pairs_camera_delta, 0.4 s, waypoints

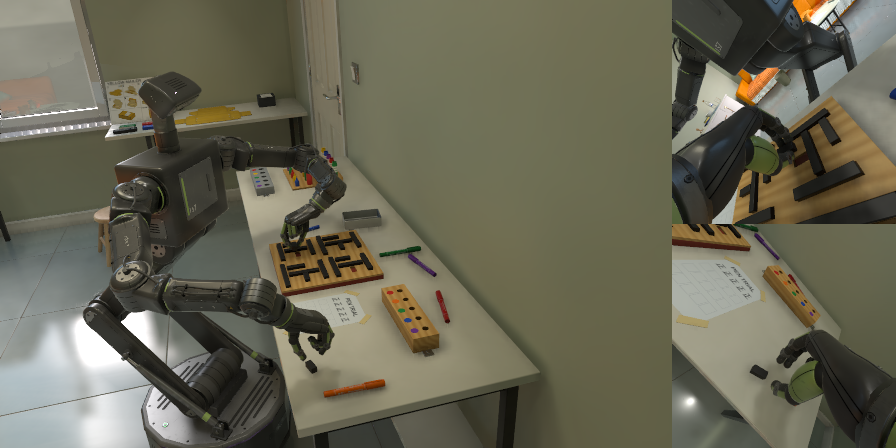R -55 286 1216, 9 90 43, 85 -29 43, 27, tips 15 25 124, 23 68 125, 7 68 125, -10 40 66, -21 39 59. L -133 63 1727, -11 96 25, 96 3 28, 10, tips 15 -35 124, 23 -60 125, 6 -60 125, -10 -42 56, -22 -41 51. Base. Camera 832, -7 -90 -42

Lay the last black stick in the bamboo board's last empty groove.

R: position x=-1 y=+3 z=+7 rotation rx=+0.0 ry=-0.5 rz=-0.2 grip=-1 thumb thumb_x=+0 thumb_y=+0 thumb_z=+0 index index_x=-1 index_y=-1 index_z=+0 middle middle_x=+0 middle_y=-1 middle_z=+0 ring ring_x=+0 ring_y=+0 ring_z=+0 little little_x=+0 little_y=+0 little_z=-1 | L: position x=+4 y=+2 z=+4 rotation rx=-0.4 ry=+0.9 rz=+0.6 grip=-10 thumb thumb_x=+1 thumb_y=-16 thumb_z=-6 index index_x=-1 index_y=+9 index_z=-3 middle middle_x=+0 middle_y=+8 middle_z=-3 ring ring_x=+0 ring_y=+0 ring_z=+0 little little_x=+1 little_y=+1 little_z=+0 | base forward=+0 left=+0 turn_left=+0.0
